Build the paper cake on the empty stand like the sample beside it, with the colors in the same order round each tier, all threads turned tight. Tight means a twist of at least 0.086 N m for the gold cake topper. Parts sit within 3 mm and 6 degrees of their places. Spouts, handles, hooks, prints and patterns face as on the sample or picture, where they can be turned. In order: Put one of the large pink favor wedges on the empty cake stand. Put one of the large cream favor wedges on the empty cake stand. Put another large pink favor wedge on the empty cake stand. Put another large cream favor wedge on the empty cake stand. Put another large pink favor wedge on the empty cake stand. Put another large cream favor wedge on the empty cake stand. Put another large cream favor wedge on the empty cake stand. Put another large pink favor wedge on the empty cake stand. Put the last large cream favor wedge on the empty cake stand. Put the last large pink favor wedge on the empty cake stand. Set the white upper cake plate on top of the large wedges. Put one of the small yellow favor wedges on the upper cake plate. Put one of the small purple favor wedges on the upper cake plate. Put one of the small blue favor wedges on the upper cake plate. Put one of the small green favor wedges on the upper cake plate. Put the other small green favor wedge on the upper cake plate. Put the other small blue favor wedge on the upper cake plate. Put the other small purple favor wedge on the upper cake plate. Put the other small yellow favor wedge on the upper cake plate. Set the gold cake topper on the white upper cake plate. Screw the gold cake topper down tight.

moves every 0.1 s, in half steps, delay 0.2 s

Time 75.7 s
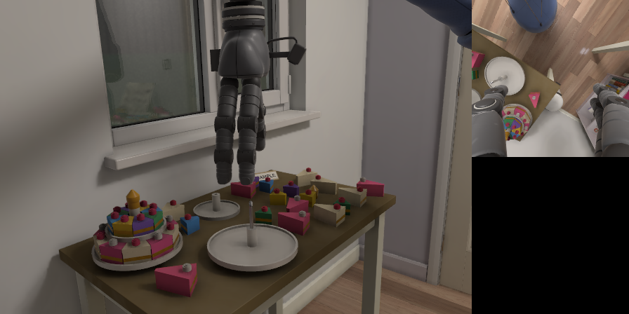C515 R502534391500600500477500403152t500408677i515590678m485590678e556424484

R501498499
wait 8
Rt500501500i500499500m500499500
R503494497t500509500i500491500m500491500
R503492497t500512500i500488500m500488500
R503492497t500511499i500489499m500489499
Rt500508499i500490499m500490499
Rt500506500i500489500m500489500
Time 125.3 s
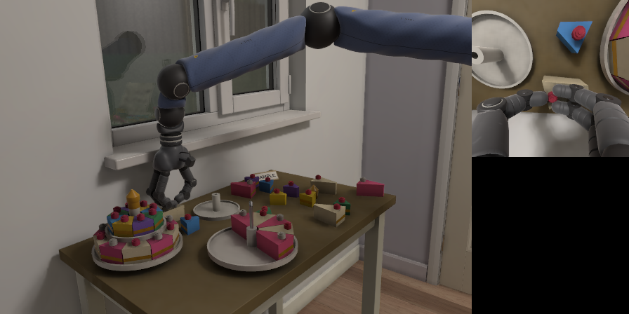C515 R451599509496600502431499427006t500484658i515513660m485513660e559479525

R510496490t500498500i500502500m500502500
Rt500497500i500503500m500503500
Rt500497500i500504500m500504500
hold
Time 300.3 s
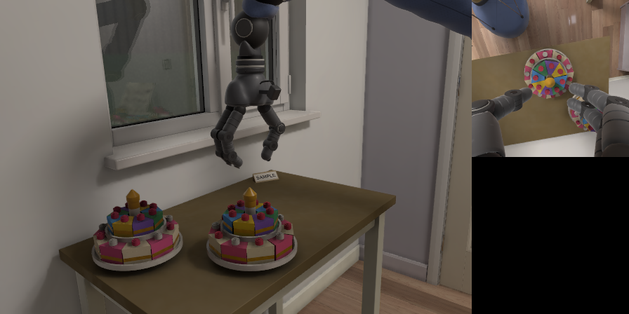C515 R504552451497600497416496446064t500456670i515543672m485543672e579437531

hold
hold
hold
hold
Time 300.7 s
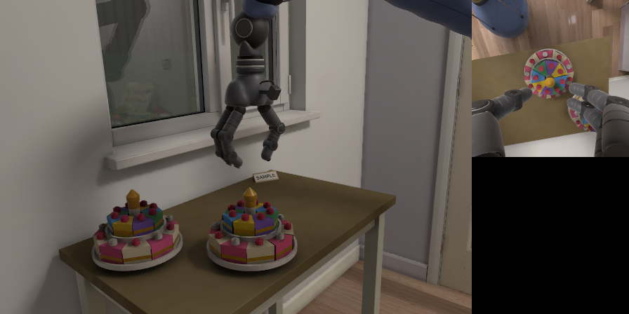C515 R504552452497600497416496446064t500456670i515543672m485543672e579437531

done
